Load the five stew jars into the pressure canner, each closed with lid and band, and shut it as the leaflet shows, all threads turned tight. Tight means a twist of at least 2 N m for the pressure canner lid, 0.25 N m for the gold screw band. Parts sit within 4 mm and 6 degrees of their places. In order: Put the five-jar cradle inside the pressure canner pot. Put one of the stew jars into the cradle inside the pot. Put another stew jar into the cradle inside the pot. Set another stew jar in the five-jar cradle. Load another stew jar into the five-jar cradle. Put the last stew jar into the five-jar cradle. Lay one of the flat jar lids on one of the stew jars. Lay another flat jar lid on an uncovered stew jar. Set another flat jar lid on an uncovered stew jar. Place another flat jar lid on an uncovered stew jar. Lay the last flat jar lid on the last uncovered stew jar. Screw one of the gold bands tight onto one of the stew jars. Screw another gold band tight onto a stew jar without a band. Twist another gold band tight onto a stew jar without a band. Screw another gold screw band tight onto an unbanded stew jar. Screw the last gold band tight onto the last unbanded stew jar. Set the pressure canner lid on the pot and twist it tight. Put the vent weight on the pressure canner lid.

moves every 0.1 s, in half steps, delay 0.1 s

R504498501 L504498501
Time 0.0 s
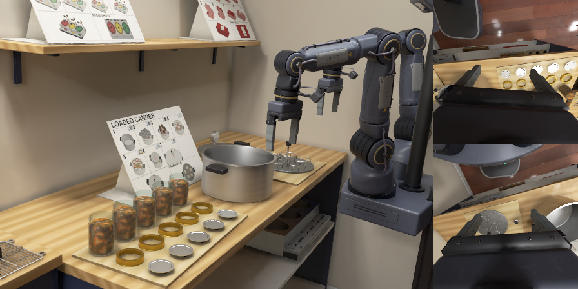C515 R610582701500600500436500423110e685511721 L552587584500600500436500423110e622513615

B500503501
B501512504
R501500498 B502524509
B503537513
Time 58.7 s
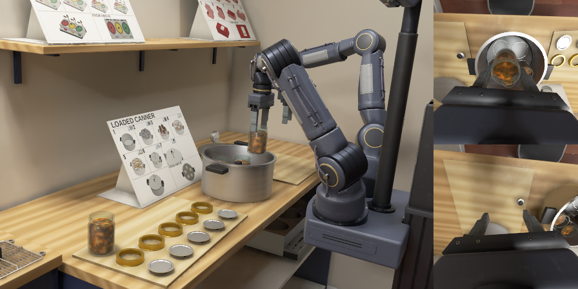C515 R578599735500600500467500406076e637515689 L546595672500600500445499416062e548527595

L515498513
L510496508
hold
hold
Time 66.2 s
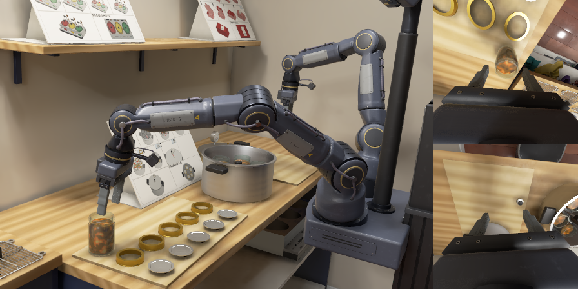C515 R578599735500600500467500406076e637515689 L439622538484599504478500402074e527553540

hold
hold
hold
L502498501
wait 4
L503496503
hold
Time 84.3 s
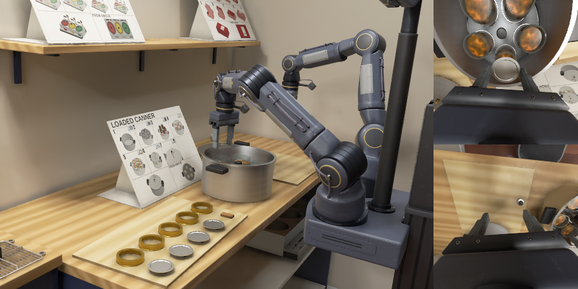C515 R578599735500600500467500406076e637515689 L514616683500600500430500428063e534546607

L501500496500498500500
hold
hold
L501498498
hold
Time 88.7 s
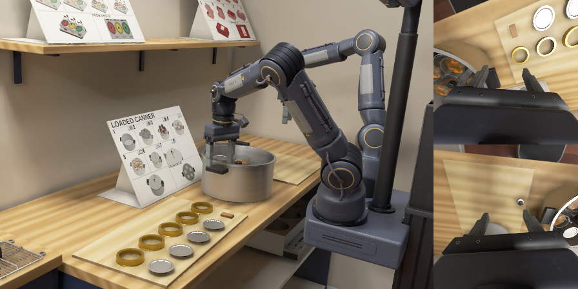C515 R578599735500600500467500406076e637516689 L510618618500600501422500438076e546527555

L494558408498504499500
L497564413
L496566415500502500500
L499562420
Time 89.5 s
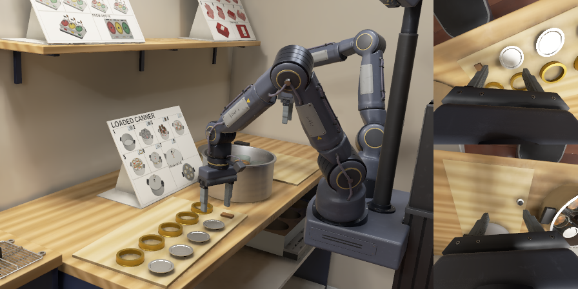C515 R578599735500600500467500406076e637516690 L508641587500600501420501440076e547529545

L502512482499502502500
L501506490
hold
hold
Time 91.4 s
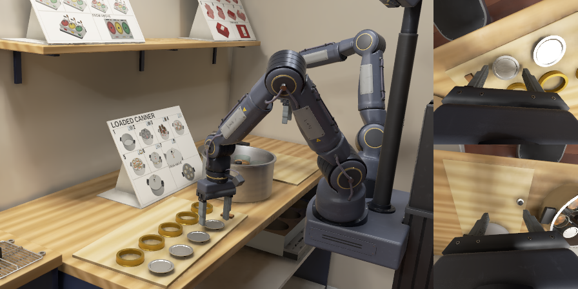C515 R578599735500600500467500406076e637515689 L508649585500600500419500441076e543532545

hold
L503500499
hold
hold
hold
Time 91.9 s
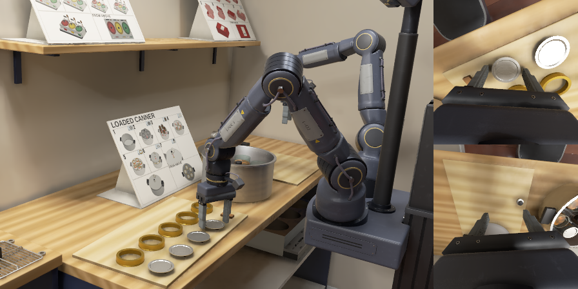C515 R578599735500600500467500406076e637515690 L508650585500600500419500441076e542533545

L502498501500500500476
hold
hold
hold
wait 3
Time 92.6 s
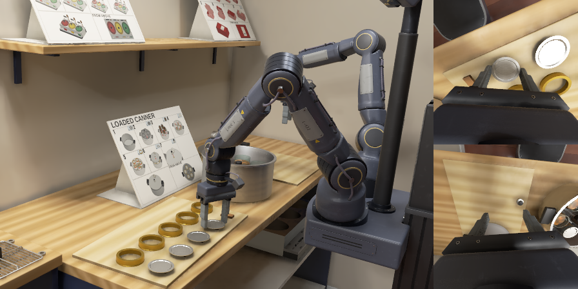C515 R578599735500600500467500406076e637515690 L508650585500600500419500441062e542533545

hold
L503490499
L503472499
L503448509
L507422525
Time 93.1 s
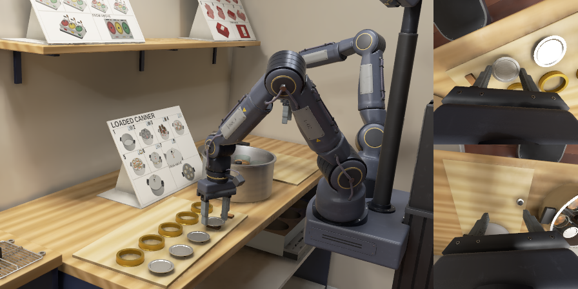C515 R578599735500600500467500406076e637515690 L509642586499600500419500441061e546530545

L512414546
L518418567498502499500
L522426583499504497500
L522430587501504498500
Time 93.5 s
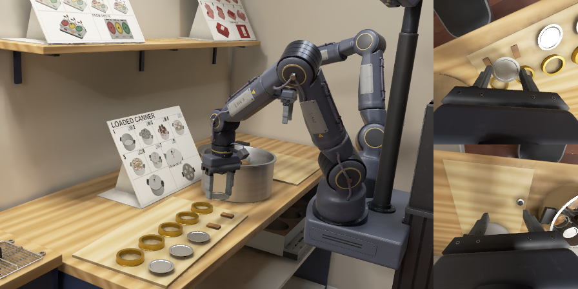C515 R578599735500600500467500406076e637515690 L511627599500600499419499442061e552524548

L525432590
L525440592502502501500
L527454599500504500500e467512538
L527466605500504500500
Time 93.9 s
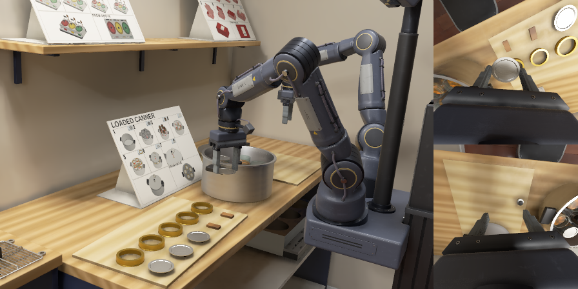C515 R578599735500600500467500406076e637515690 L516615619500600500417500444061e549524555

L526482607
L528492608502502501500
L528502608502504501500
L530504609
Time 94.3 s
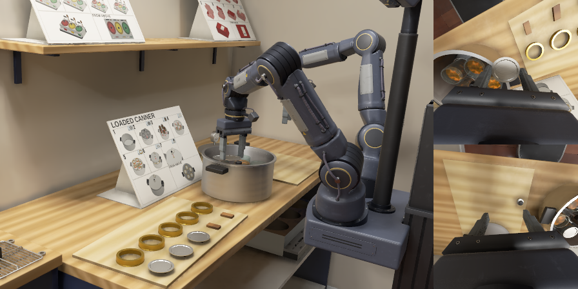C515 R578599735500600500467500406076e637516689 L522613645500600500416500446061e540529570

L528506608500502500500
L527504610500502500500e475536595
L526506607502504501500e482538593
L528506608e494538597
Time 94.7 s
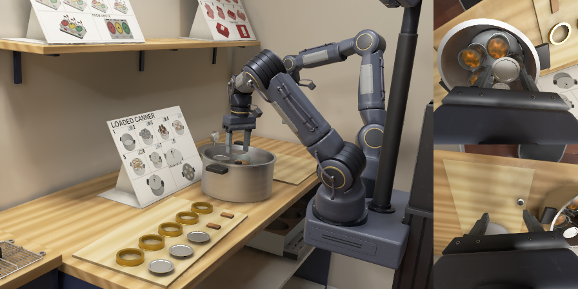C515 R578599735500600500467500406076e637516689 L527614665500600499415500447061e535536589

L529506604502502501500e504536598
L525504592502502501500e510536587
L520502576
L514502553500502500500
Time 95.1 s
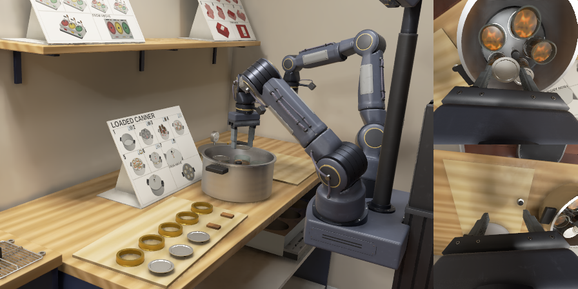C515 R578599735500600500467500406076e637516689 L532615685500600500414500448061e537543608

L508500534
L506500521
L503500509502500501500
hold
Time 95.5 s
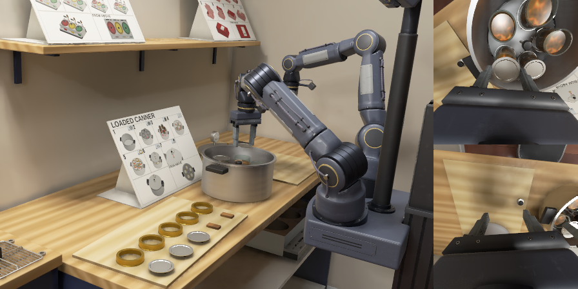C515 R578599735500600500467500406076e637516689 L534615691500600500414500449061e538546613

L501498498
hold
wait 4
L500498494
hold
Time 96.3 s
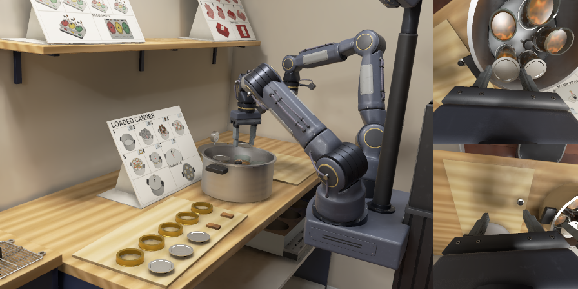C515 R578599735500600500467500406076e637516689 L533615691500600500414500449061e538545613

hold
hold
L501510498
L501524498
L501534498
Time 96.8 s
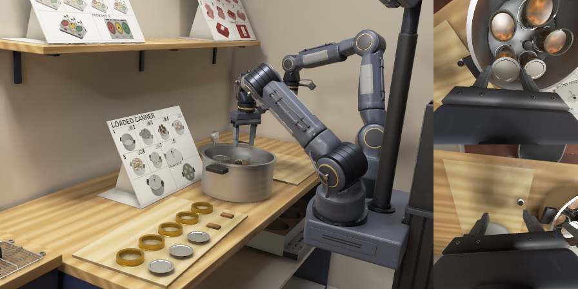C515 R578599735500600500467500406076e637516689 L533617691500600500414500449061e538546613

L501538498
L501532498
L501524498
L501514498
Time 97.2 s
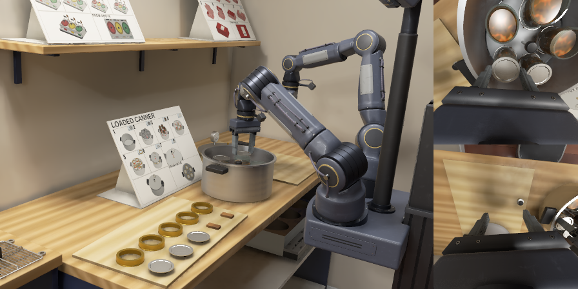C515 R578599735500600500467500406076e637516689 L533624691500600500414500449061e537548614

L501510498
hold
L503502497
L503500497
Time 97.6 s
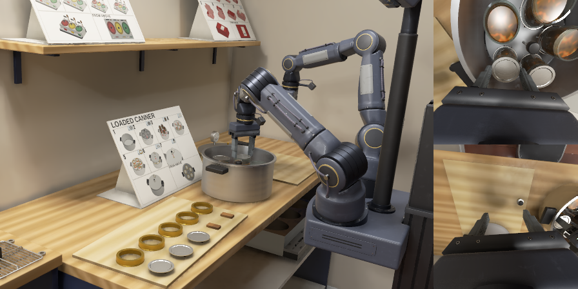C515 R578599735500600500467500406076e637516689 L533626691500600500414500449061e537549615

hold
hold
L501500498500500500514
hold
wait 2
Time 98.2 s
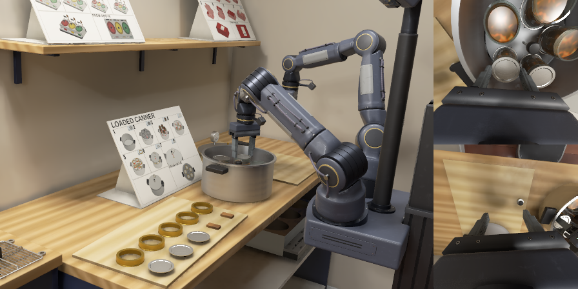C515 R578599735500600500467500406076e637516689 L533626691500600500414500449074e537549615

hold
hold
L501488496
L501470496
L499446489500498500500
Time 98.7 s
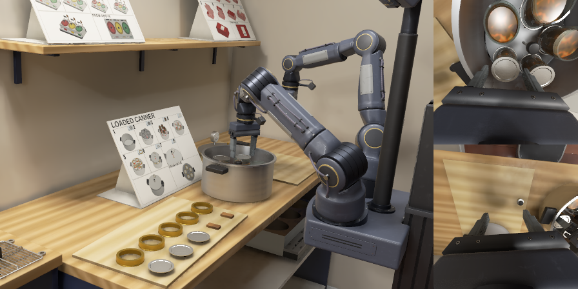C515 R578599735500600500467500406076e637516689 L533624691500600500414500449075e537548614

L494426473500494500500e502470469
L484428444500486500500e495462444
L475454414500478500500
L471482394500472500500
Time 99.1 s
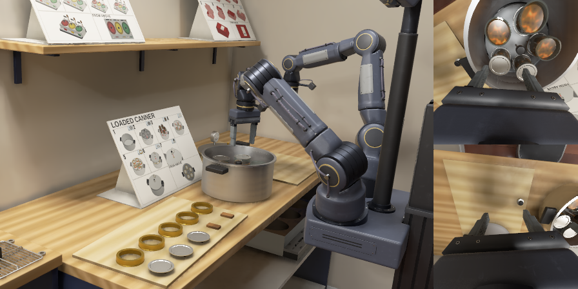C515 R578599735500600499467500406076e637516689 L530611680500600500419500441075e537540603

L471496390500470500500
L469502387500470500500
L469502387500470500500
L469502387498470499500e512474411
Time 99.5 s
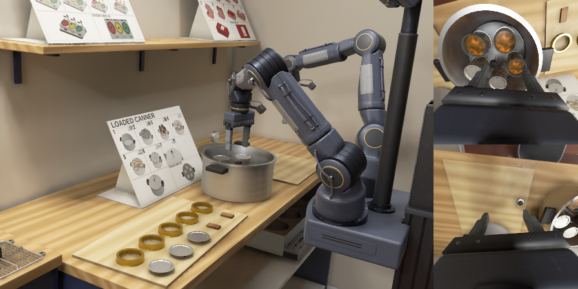C515 R578599735500600499467500406076e637516689 L523611655499600500436500423075e538531583

L469502387498470499500
L469504387500472500500
L469508387500472500500
L471514390498474499500
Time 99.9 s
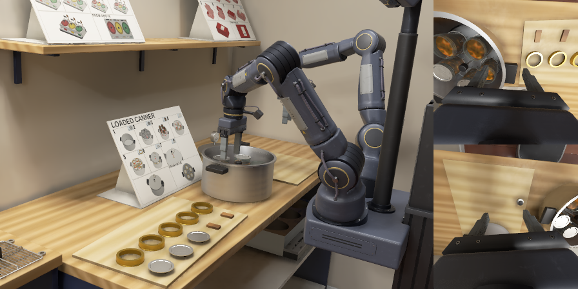C515 R578599735500600500467500406076e637516689 L517613634499600500451500413075e544526566

L472518392498476499500
L471526394500478500500
L471534394500480500500
L473540396500482500500
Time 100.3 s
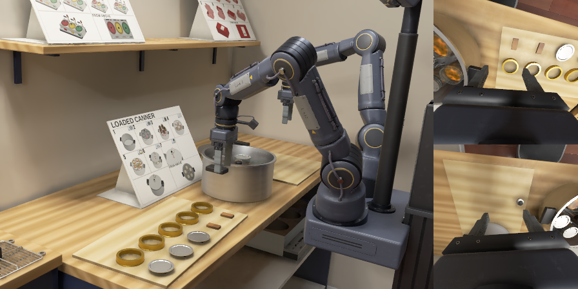C515 R578599735500600500467500406076e637516690 L510619609500600500468500405075e551523555

L473546396498484499500
L473548401500486500500
L475550403500486500500
L475550402499486502500e494512473
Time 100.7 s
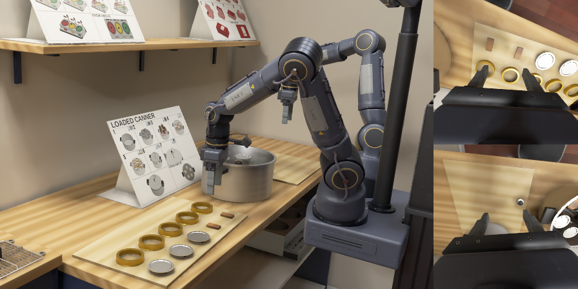C515 R578599735500600500467500406076e637516690 L505628591500600500477500403075e553524549

L476552400497486501500e488516471
L475548403497486501500
L475544414500488500500
L482534431500490500500
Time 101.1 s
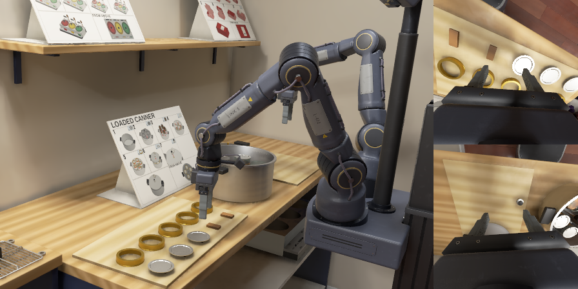C515 R578599735500600500467500406076e637515690 L500639571500600500486500401075e551527544

L489524450499492502500
L493514468
L496508480500498500500
L498504487500498500500
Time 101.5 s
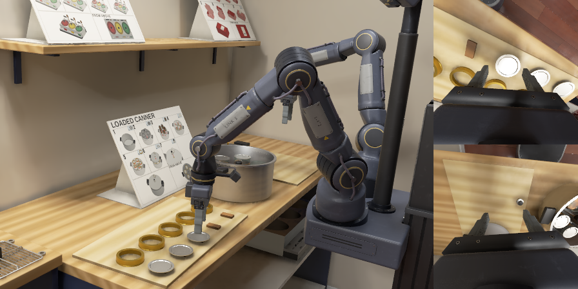C515 R578599735500600500467500406076e637515690 L498643563500600500490500400075e549529542

hold
hold
hold
hold
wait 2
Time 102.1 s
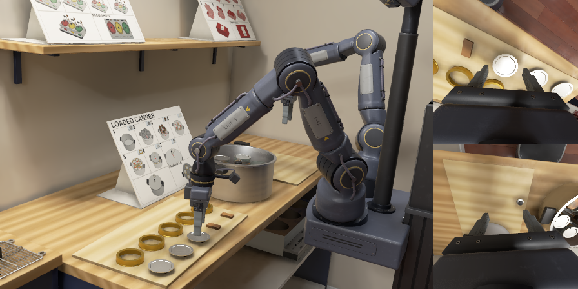C515 R578599735500600500467500406076e637515690 L498643563500600500491500400075e549529542

hold
L503500503
hold
hold
L502498501
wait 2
L503508499
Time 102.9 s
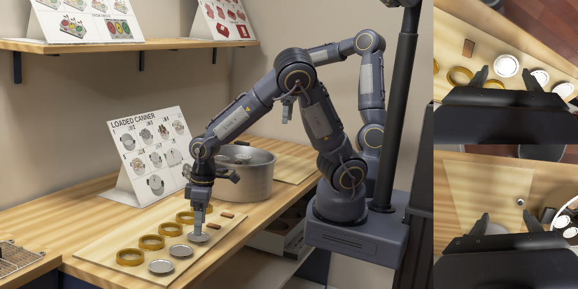C515 R578599735500600500467500406076e637515690 L498643563500600500491500400075e549529542

L501518498
L500524500
L500520500
L503516499
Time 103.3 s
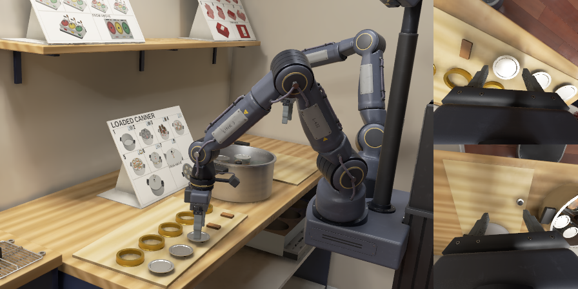C515 R578599735500600500467500406076e637515690 L498647563500600500491500400075e546531542

L503512499
hold
hold
hold
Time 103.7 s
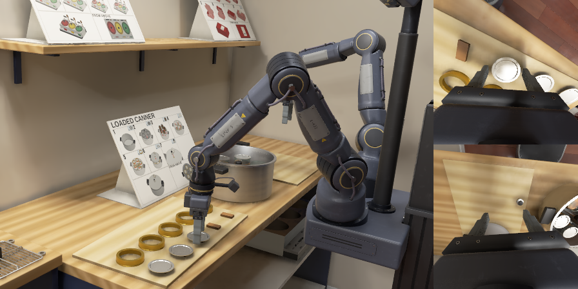C515 R578599735500600500467500406076e637515690 L498649563500600500491500400075e545532542

hold
hold
L503498499500500500476
hold
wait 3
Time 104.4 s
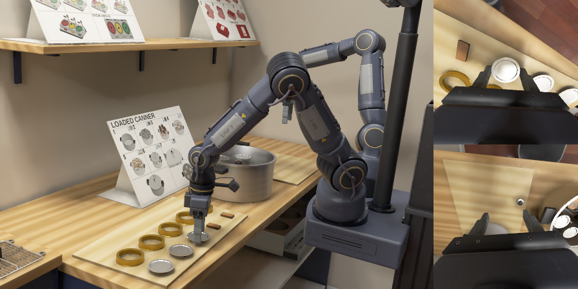C515 R578599735500600500467500406076e637515690 L498649563500600500491500400063e545532542

hold
L502490501
L502472501
L505450512
L507428532
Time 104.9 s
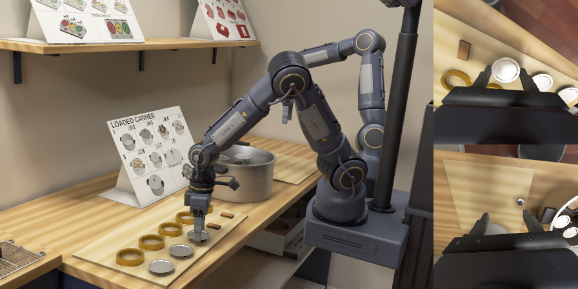C515 R578599735500600500467500406076e637515690 L498646563500600500491500400063e548529542

L512424559
L515434583
L519446597
L520452601
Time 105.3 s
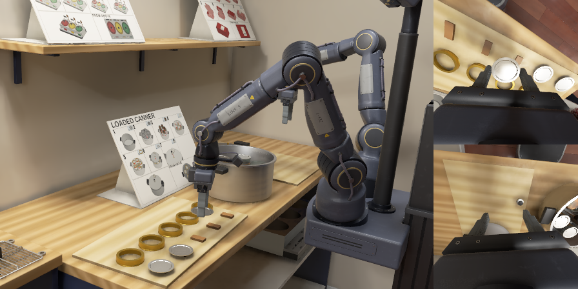C515 R578599735500600500467500406076e637515690 L500632577500600499491499400063e554524547

L521452604
L520452601e489500522
L520452601
L520454601
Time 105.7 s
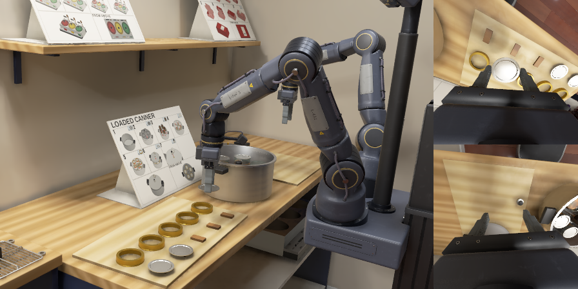C515 R578599735500600500467500406076e637516690 L504621601500600499491499400063e552523552

L520458605
L522466608
L522476608
L521486610
